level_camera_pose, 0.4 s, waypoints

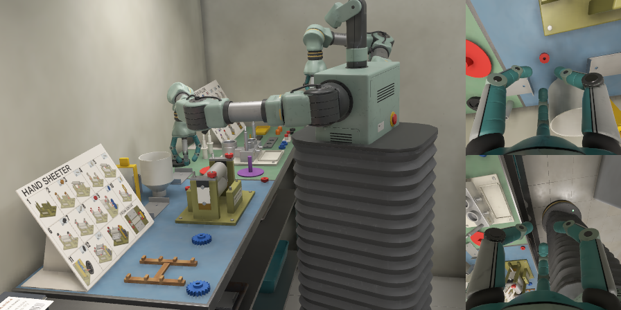R 307 399 2116, 0 100 0, 61 0 -79, 40, tips 0 -28 146, 25 14 147, -24 14 146. L -207 548 1857, 0 100 0, 7 0 -100, 42, tips 0 29 146, 25 -15 147, -25 -15 146. Base. Camera 669, -2 28 96, 100 7 0
R577600779500600500561500421040t500500500i500500500m500500500 L448637714500600500507500400042t500500500i500500500m500500500 B500500500

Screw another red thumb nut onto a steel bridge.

Rm501500500 L448663714500600500507500400042
